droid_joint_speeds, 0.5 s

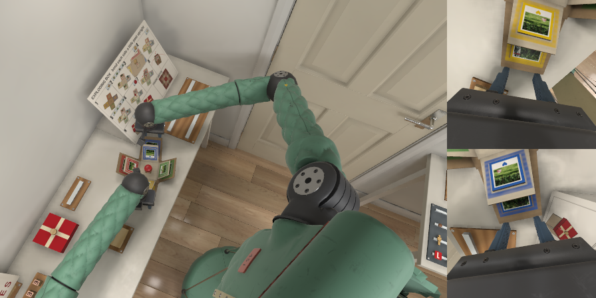R joints 36 55 -59 104 54 -84 -72, 681 -370 837, 4 -8 -100, 90 43 0, 50. L joints 58 19 -94 106 58 -89 25, 548 -96 837, -4 9 -100, -90 -43 0, 50. Torso joints 849. Base. Camera 270 60 2076, 9 -39 -92, -87 -48 12

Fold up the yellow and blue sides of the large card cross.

[0.03, 0.03, 0.06, 0.08, 0.20, -0.03, 0.00, 0.55, 0.04, 0.01, 0.05, 0.08, -0.02, 0.06, 0.05, 0.55, -0.002, 0.000, 0.000, 0.000]
